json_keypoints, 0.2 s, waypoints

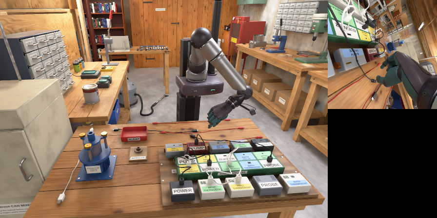R 461 -32 125, -26 -36 -90, 52 -84 19, 14, tips 15 26 125, 15 67 126, 6 43 74, -10 40 66, -21 39 59. Base. Camera 1284 -422 670, -88 14 -45, 16 99 -1
{"arm": {"points": [492.6, 11.1, 232.0, 452.3, -17.7, 121.4, 469.9, -46.4, 127.7], "thumb": [15.3, 26.1, 124.6], "index": [15.5, 67.4, 125.6], "middle": [6.4, 43.4, 74.1], "ring": [-9.6, 40.0, 65.9], "little": [-21.0, 39.4, 59.4]}, "base": [0.0, 0.0, 0.000]}

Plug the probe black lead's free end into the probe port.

{"arm": {"points": [465.5, -22.8, 206.0, 401.7, -66.3, 112.6, 423.8, -92.3, 115.9], "thumb": [15.1, 26.3, 124.7], "index": [15.4, 67.1, 125.6], "middle": [6.0, 43.4, 74.6], "ring": [-9.6, 39.9, 65.6], "little": [-20.8, 39.4, 59.5]}, "base": [0.1, -0.1, 0.000]}
